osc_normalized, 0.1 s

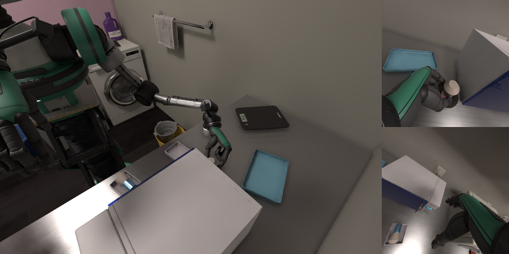R 472 48 337, 0 -1 -100, 100 0 0, 96, tips 15 -12 123, 21 106 124, 4 106 125, -13 107 122, -28 104 102. L 538 411 52, 31 -73 -61, -89 -46 9, 14, tips 12 -26 124, 16 -66 125, 6 -45 63, -10 -43 56, -22 -42 51. Camera 818 186 568, -65 35 -68, 52 85 -6

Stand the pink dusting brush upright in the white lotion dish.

[0.000, 0.000, 0.000, 0.000, 0.000, 0.000, -1.00, 0.000, 0.000, 0.000, 0.000, 0.000, 0.000, 0.000, 0.000, 0.000, 0.000, 0.000, 0.000, 0.000, 0.000, 0.000, 0.000, 0.000, 0.000, 0.000, 0.000, 0.000, 0.70, 0.000, 0.017, 0.003, 0.000, -0.016, 0.003, 0.000, 0.000, 0.000, 0.000, 0.000, 0.000, 0.000, 0.000, 0.000]
